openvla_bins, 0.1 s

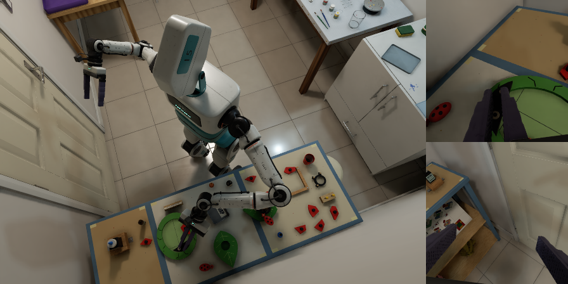R -590 -207 1301, -18 93 33, -75 -35 56, 128. L -134 465 1177, -39 85 35, -85 -48 22, 13. Base. Camera 1339, -3 -38 -92

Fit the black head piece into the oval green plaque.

128 128 128 128 128 128 255 124 129 130 128 132 140 0 128 128 128
